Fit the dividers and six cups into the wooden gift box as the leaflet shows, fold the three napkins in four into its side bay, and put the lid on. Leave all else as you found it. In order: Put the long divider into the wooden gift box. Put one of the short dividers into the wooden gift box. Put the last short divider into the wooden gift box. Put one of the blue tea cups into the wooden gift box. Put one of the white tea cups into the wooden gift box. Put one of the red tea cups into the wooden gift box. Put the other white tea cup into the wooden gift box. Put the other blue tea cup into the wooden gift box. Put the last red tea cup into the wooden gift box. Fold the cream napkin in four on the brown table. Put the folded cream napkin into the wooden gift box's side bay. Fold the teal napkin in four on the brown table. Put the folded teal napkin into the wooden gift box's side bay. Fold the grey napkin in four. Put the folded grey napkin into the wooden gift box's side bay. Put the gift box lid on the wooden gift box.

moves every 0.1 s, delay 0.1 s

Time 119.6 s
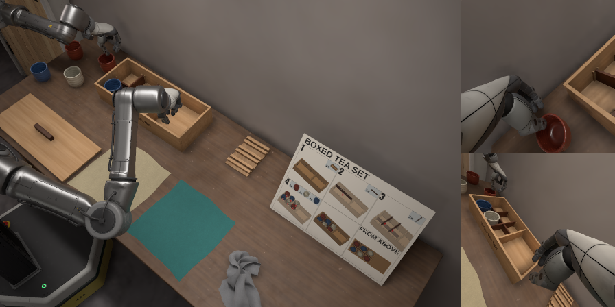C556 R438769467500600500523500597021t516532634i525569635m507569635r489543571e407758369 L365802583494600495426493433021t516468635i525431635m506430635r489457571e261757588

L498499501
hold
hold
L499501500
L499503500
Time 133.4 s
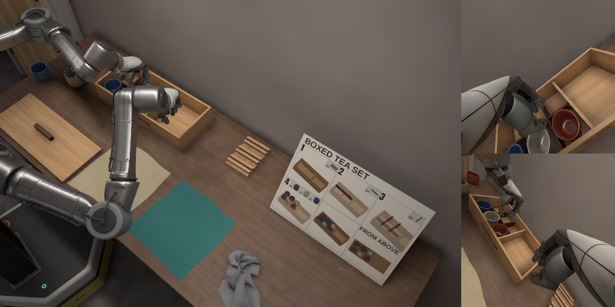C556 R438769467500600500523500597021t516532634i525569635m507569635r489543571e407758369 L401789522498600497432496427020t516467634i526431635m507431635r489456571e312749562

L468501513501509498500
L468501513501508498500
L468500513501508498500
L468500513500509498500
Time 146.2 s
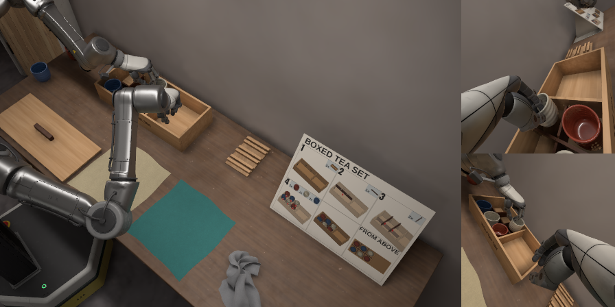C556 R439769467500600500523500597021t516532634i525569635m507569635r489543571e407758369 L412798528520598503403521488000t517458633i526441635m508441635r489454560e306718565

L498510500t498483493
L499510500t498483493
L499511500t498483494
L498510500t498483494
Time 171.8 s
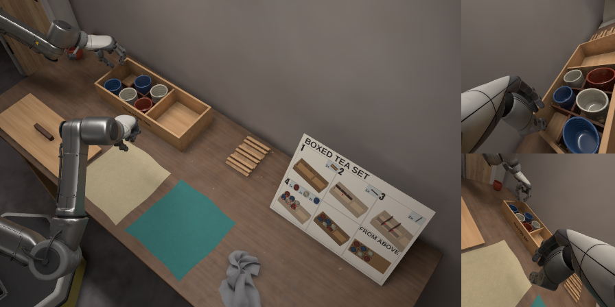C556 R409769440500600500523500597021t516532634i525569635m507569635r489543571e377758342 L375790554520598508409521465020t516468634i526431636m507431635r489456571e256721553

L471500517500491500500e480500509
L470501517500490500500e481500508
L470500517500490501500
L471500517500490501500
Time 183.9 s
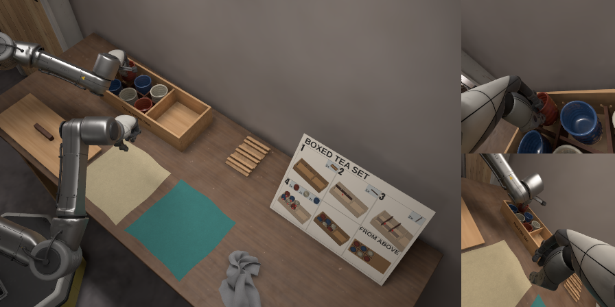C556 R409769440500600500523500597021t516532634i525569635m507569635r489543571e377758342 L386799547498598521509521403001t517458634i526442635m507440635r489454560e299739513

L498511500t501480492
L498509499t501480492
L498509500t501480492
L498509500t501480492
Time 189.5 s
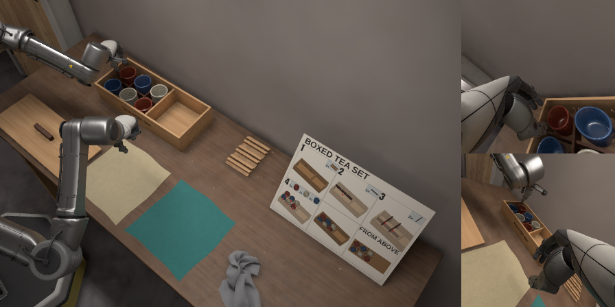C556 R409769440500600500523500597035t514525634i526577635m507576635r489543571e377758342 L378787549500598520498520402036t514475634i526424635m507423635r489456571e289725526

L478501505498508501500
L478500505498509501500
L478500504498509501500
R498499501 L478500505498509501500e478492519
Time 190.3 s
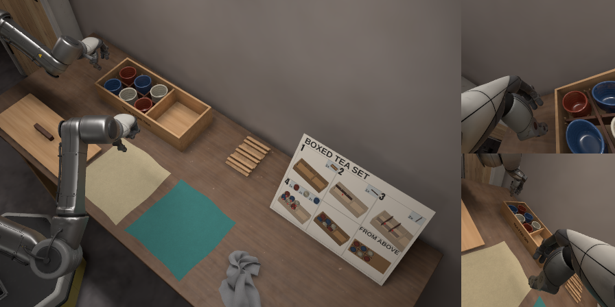C556 R406770444500600500525500597035t514525634i526577635m507576635r489543571e378759345 L361789553502599516472516405036t514476634i526423635m507423635r489456571e268719545

R480505526500504500500 L478500505498509501500
R478506528501504500500 L478501505498508500500
R478506529501504499500 L479501505498508500500
R478507528500504499500 L479500505498509501500e476496511
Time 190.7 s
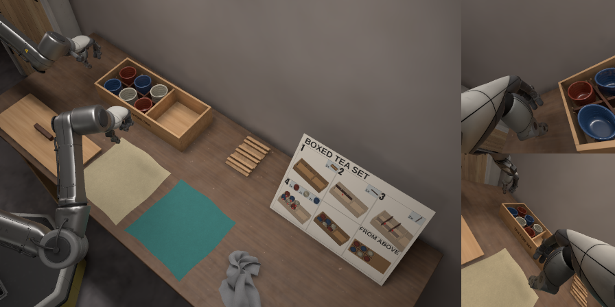C556 R397773456500600500531500595035t514525634i526577635m507576635r489543571e381763354 L352789555504599513460513409036t514476634i526423635m507423635r489456571e257718552

R478507528500504500500 L479500505498509501500
R479506528501504500500 L479500505498508501500
R479506529501504500500 L479501505498508501500
R478507528501504499500 L479500505498509501500
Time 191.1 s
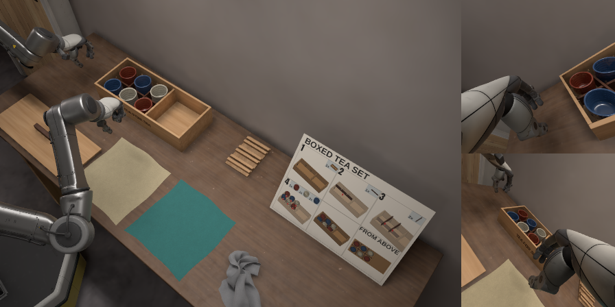C556 R390776467500600500536500593035t514525634i526577635m507576635r489543571e382767367 L345790557503599511449511414036t514476634i526423635m507423635r489456571e246716557

R478507528501504499500 L478500504498509500500
R478506528500504500500 L478501504498509500500
R478506528500504500500 L479501504498509501500
R479507528501504500500 L480500505499508501500e477497504
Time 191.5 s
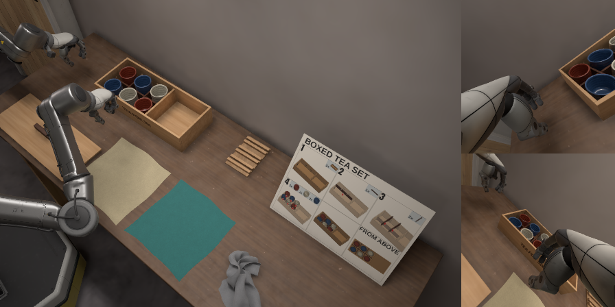C556 R381779480500600500542499591035t514525634i526577635m507576635r489543571e382771381 L336790559504600508438508422036t514476634i526423635m507423635r489456571e233716560

R479507528501504499500 L480500505499508501500e477496503
R479507527500504499500 L479500504498509501500
R479506528501504500500 L479501504498509500500
R479506528501504500500 L479501504498509500500
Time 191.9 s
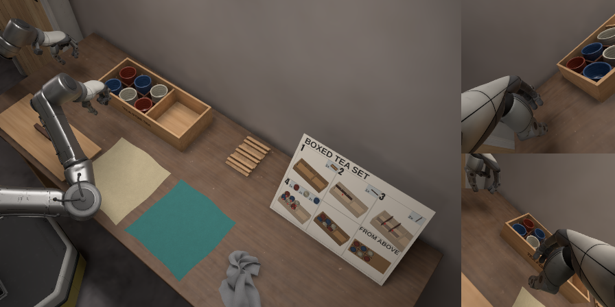C556 R372783492501600501548499588035t514525634i526577635m507576635r489543571e380774395 L327791561503600505428506431036t514476634i526423635m507423635r489456571e221715562

R479506528501504499500 L479501504498509501500
R479507527500504499500 L480500504498508501500
R479507527501504500500 L481500503499508501500
R479507527501504500500 L483500503499507501500
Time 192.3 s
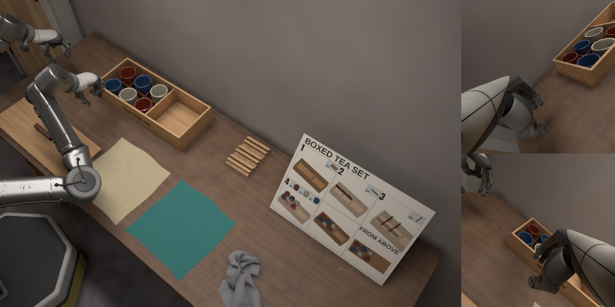C556 R363786505501600501553499585035t514525634i526577635m507576635r489543571e376776410 L318791563503600503420504441036t514476634i526423635m507423635r489456571e210715562

R480506527501504499500 L487499502499505500500
R480507527501504499500 L491499501499504500500
R481506525501504500500 L495500500
R482506522501504500500
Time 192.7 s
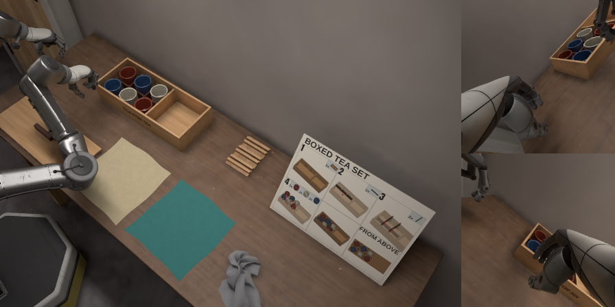C556 R354789518502600502558498581035t514525634i526577635m507576635r489543571e369777423 L313792564503600501415503447036t514476634i526423635m507423635r489456571e205715561

R486504517
R491502511501502500500
R495501505
hold
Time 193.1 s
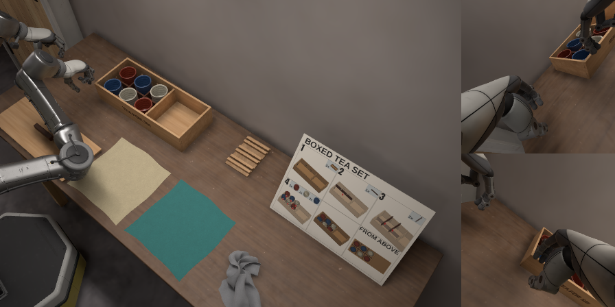C556 R349791525502600502562497578035t514525634i526577635m507576635r489543571e366777429 L313792564503600501415503447036t514476634i526423635m507423635r489456571e205715561

hold
hold
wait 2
R501499497 L501499498
L502499497
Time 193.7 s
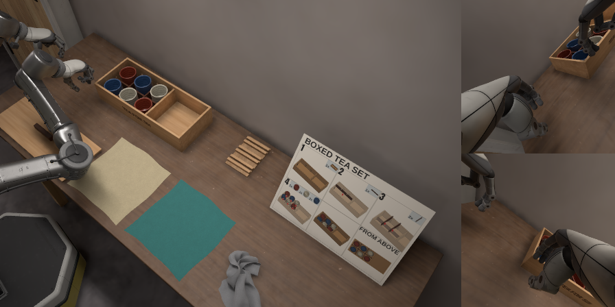C556 R349791525502600502562497579035t514525634i526577635m507576635r489543571e366777429 L313792564503600501415503447036t514476634i526423635m507423635r489456571e205715561

hold
hold
hold
B500499500
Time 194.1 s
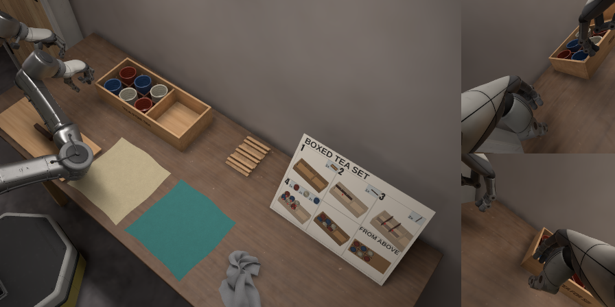C556 R349791525502600502562497579035t514525634i526577635m507576635r489543571e366777429 L314792564503600501415503447036t514476634i526423635m507423635r489456571e206715562

B500494501
B500487502
R502499497500500500500 B499478503
L501498497 B499470504
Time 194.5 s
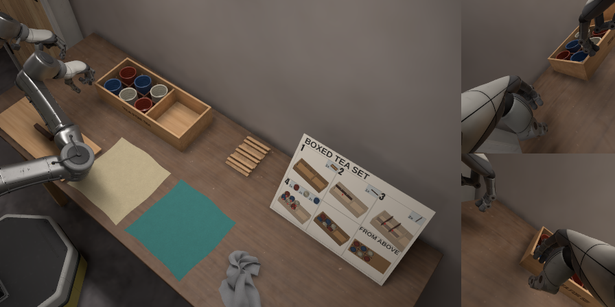C556 R353791520502600502561497579035t514525634i526577635m507576635r489543571e369777425 L317792559503600501416503446036t514476634i526423635m507423635r489456571e208715557

B500463506
B500457507
B500450507
B500444508
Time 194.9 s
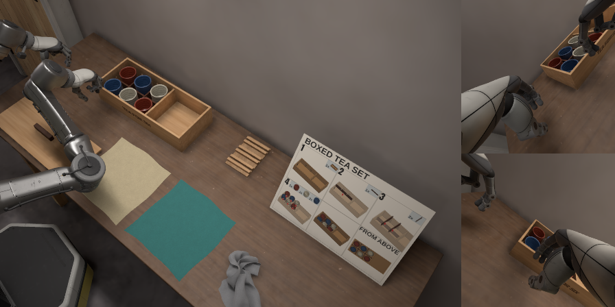C556 R362791510502600502560497580035t514525634i526577635m507576635r489543571e381777414 L325792548503600501417503445036t514476634i526423635m507423635r489456571e218715543

B499440509
B499436510
B500433510
R499499499 B500430510
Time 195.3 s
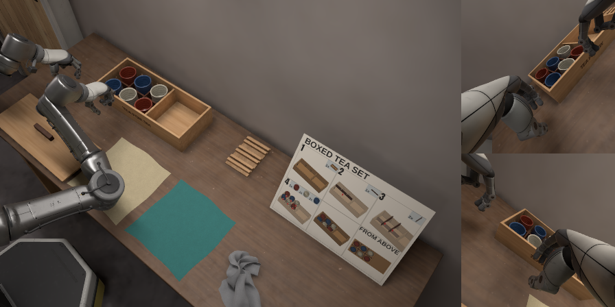C556 R380791490502600502557497582035t514525634i526577635m507576635r489543571e399777397 L342792527503600501418503442036t514476634i526423635m507423635r489456571e232715521

B500430510
B500429511
B499430510
B499431510
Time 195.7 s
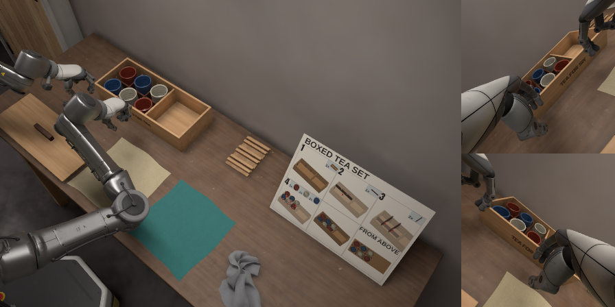C556 R395791474502600502555497584035t514525634i526577635m507576635r489543571e420777380 L356792510503600501420503440036t514476634i526423635m507423635r489456571e249715498

B500434510
B500437510
B500441509
B499447508
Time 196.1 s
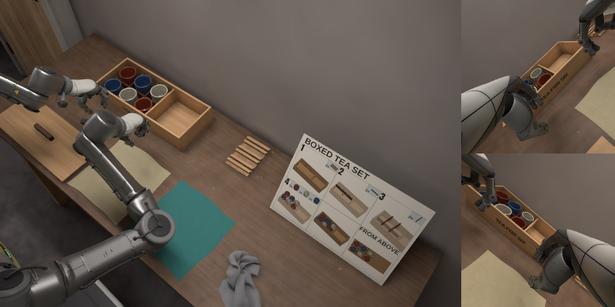C556 R412791458501600502552497585035t514525634i526577635m507576635r489543571e439777365 L372792493502600501422503438036t514476634i526423635m507423635r489456571e265715478

B499453507
B500459506
B500466505
B500473504
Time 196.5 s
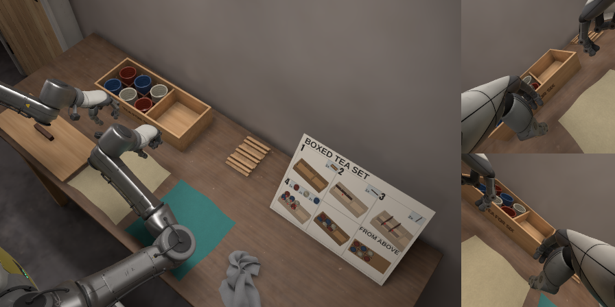C556 R424791447501600503551497586035t514525634i526577635m507576635r489543571e452777355 L383792481502600502423503436036t514476634i526423635m507423635r489456571e275715465

B500481502
B500489501
hold
hold
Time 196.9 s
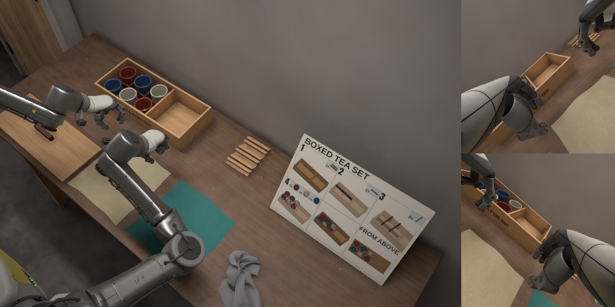C556 R427791444501600503550497586035t514525634i526577635m507576635r489543571e456777352 L386792478502600502423503436036t514476634i526423635m507423635r489456571e279715461

hold
hold
hold
hold
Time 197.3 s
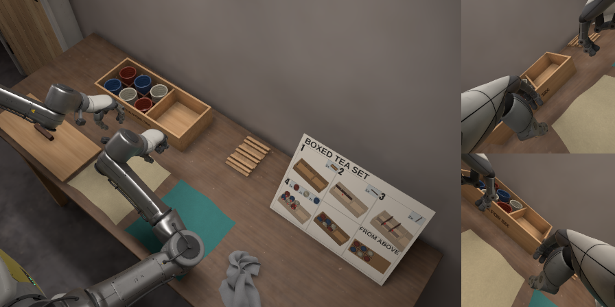C556 R426791445501600502550497586035t514525634i526577635m507576635r489543571e456777352 L385792478503600501423503436036t514476634i526423635m507423635r489456571e279715461

Re509484499
R499499499e520464496
Re522452496
Re520449495
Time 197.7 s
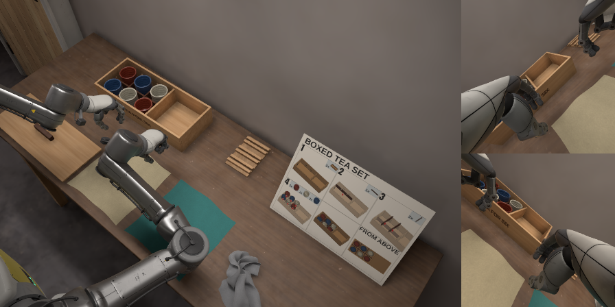C556 R426791445502600502550497586035t514525634i525577635m507576635r489543571e462764350 L385792478503600501423503436036t514476634i526423635m507423635r489456571e279715461

Re515447497
Re510448498
Re506448498
R501498498e503463499
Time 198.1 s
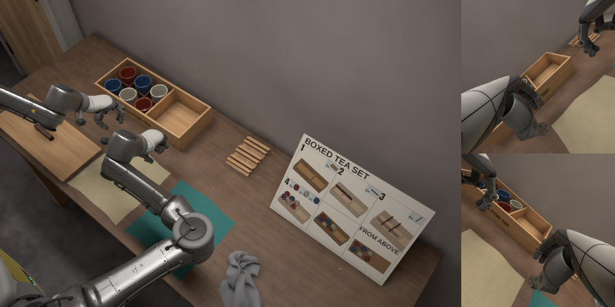C556 R426791445502600502550497586035t514525634i525577635m507576635r489543571e467741349 L385792478503600501423503436036t514476634i526423635m507423635r489456571e279714461

hold
hold
hold
R500500499 L500500499
R500504499 L500504498
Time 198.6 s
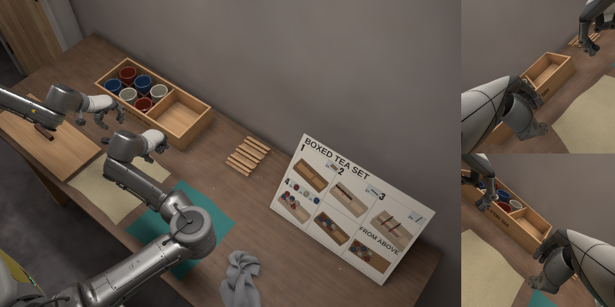C556 R426791445501600502550497586035t514525634i525577635m507576635r489543571e467738349 L385792478503600501423503436036t514476634i526423635m507423635r489456571e279715461

R500509498 L500509498
R500516498 L500515498
R500522498 L500520498
R500525498 L500524498
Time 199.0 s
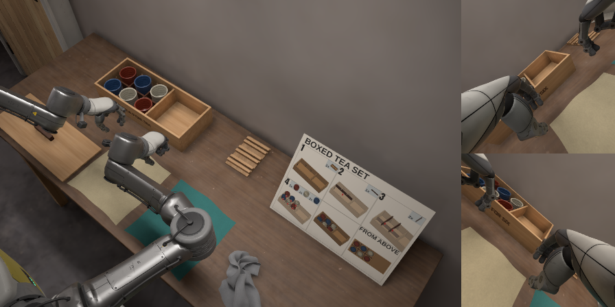C556 R426797444501600502550497586035t514525634i525577635m507576635r489543571e467743349 L385797478502600501423503436036t514476634i526423635m507423635r489456571e280719462

R500526498 L500526498
R500527498e498518500 L499526498
R499528498e498516500 L499526497
R499526498 L500525497
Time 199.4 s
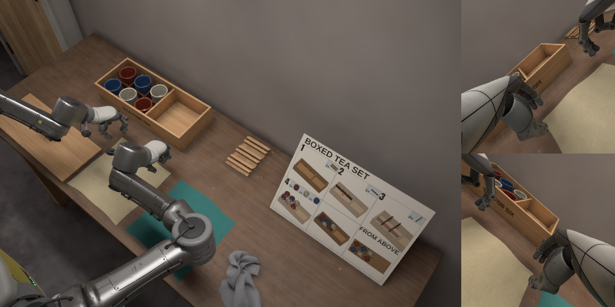C556 R426808444501600502550497586035t514525634i525577635m507576635r489543571e466750349 L385809478502600501423503436036t514476634i526423635m507423635r489456571e281727464

R500523498 L500522498e507514503
R500517498 L500516498
R500512498500499500500 L500511498
R500506498 L499506498
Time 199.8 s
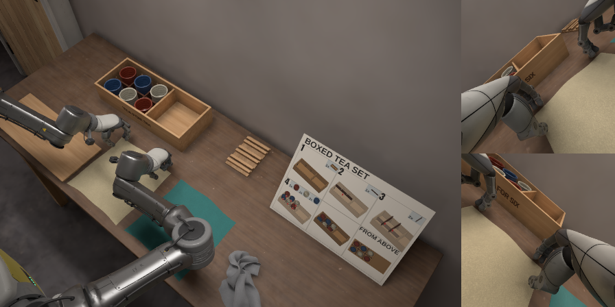C556 R426818444501600502550498586035t514525634i525577635m507576635r489543571e466755349 L385818477502600501423503436036t514476634i526423635m507423635r489456571e283732465

hold
hold
L500499499
hold
R500500499 L500500499
